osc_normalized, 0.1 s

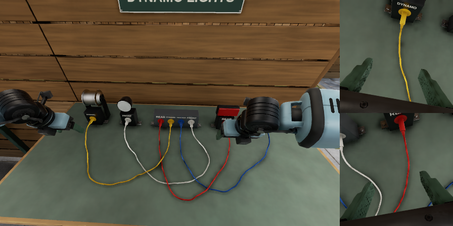R 524 -204 116, 42 1 -91, 1 -100 -1, 80. L 525 421 118, 43 0 -90, 0 -100 0, 80. Base. Camera 162 5 539, 76 4 -65, 6 -100 0

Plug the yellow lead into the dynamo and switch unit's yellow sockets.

[-0.072, -0.152, 0.016, 0.000, 0.000, 0.000, -0.45, -0.078, -0.003, 0.012, 0.000, 0.000, 0.000, -0.46, 0.000, 0.000, 0.000]
